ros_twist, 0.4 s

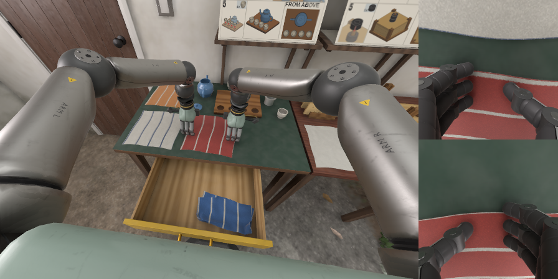R 634 -45 799, -1 0 -100, -100 5 1, 36, tips 0 -28 145, 23 26 146, 0 26 147, -23 26 146. L 644 176 799, -1 0 -100, 100 -4 -1, 36, tips 0 27 145, 23 -26 147, 0 -26 147, -23 -26 147. Base. Camera 130 10 1375, 62 8 -78, 13 -99 0

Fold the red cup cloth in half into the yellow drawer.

right_twist: {linear: {x: -0.001, y: 0.002, z: -0.001}, angular: {x: 0.00, y: 0.00, z: 0.00}}
right_gripper: {position: 0.033}
right_thumb: {thumb_x: 0.000, thumb_y: 0.006, thumb_z: -0.001}
right_index: {index_x: 0.000, index_y: -0.004, index_z: 0.000}
right_middle: {middle_x: 0.000, middle_y: -0.005, middle_z: 0.000}
right_ring: {ring_x: 0.000, ring_y: -0.003, ring_z: 0.000}
left_twist: {linear: {x: -0.001, y: 0.001, z: -0.002}, angular: {x: 0.02, y: -0.01, z: 0.00}}
left_gripper: {position: 0.033}
left_thumb: {thumb_x: 0.000, thumb_y: -0.006, thumb_z: -0.001}
left_index: {index_x: 0.000, index_y: 0.004, index_z: 0.000}
left_middle: {middle_x: 0.000, middle_y: 0.005, middle_z: 0.000}
left_ring: {ring_x: 0.000, ring_y: 0.007, ring_z: 0.000}
cmd_vel: {linear: {x: 0.000, y: 0.000}, angular: {z: 0.000}}
